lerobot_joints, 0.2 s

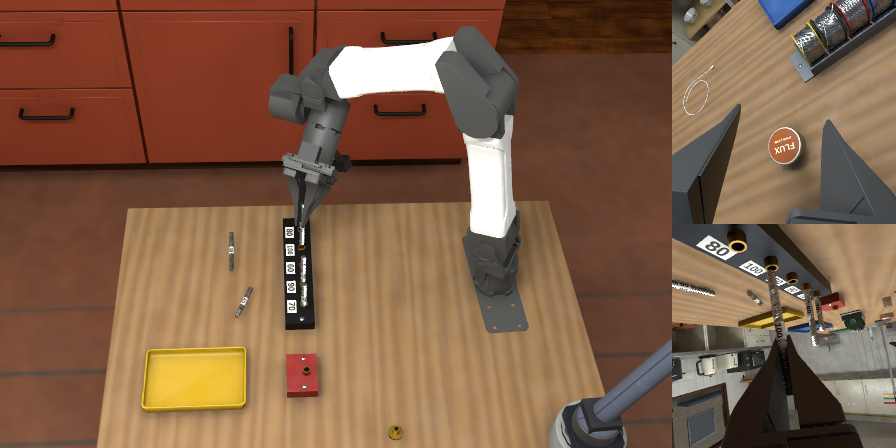R joints -33 13 103 71 38 -100, 374 -379 95, 37 70 -61, -89 46 -1, 7. L joints -35 -63 165 32 56 107, 286 300 111, 82 -11 -57, -49 -64 -59, 75. Camera 461 502 1129, -10 -64 -76, -99 11 4
{"right_j1.pos": -33.5, "right_j2.pos": 13.1, "right_j3.pos": 103.2, "right_j4.pos": 71.3, "right_j5.pos": 38.0, "right_j6.pos": -100.3, "right_grip.pos": 9, "left_j1.pos": -35.0, "left_j2.pos": -63.4, "left_j3.pos": 165.0, "left_j4.pos": 31.6, "left_j5.pos": 56.3, "left_j6.pos": 107.1, "left_grip.pos": 100}

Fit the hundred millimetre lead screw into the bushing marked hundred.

{"right_j1.pos": -33.2, "right_j2.pos": 13.1, "right_j3.pos": 103.3, "right_j4.pos": 71.1, "right_j5.pos": 38.0, "right_j6.pos": -100.3, "right_grip.pos": 2, "left_j1.pos": -35.0, "left_j2.pos": -63.4, "left_j3.pos": 165.0, "left_j4.pos": 31.6, "left_j5.pos": 56.3, "left_j6.pos": 107.1, "left_grip.pos": 100}
